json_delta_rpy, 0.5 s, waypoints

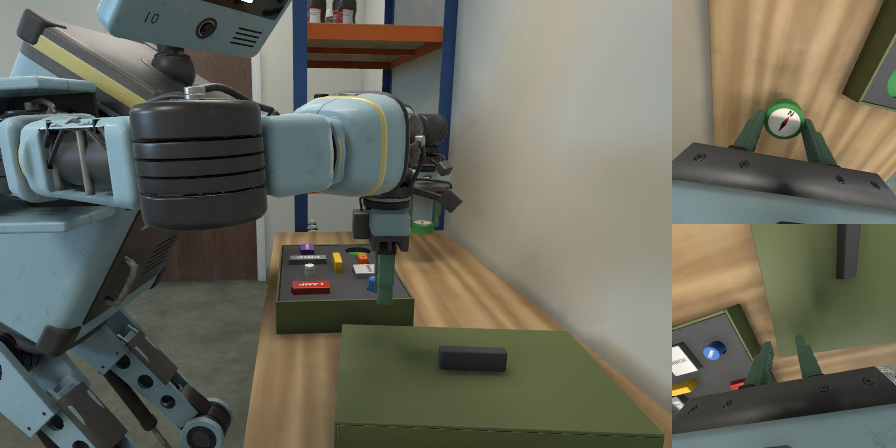R 494 -159 97, -1 0 -100, 13 -99 -1, 31. L 575 291 95, 1 0 -100, -98 -20 -1, 51. Base. Camera 499 -786 341, -11 97 -23, 99 12 1

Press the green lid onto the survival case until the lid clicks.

{"right": {"position": {"x": 101.3, "y": -79.6, "z": -1.8}, "rotation": {"roll": -0.4, "pitch": -0.7, "yaw": -3.2}}, "left": {"position": {"x": -97.8, "y": -92.8, "z": -0.4}, "rotation": {"roll": 0.0, "pitch": 0.4, "yaw": 0.0}, "grip": 0.45}, "base": {"forward": 0.2, "left": -0.2, "turn_left": 0.0}}
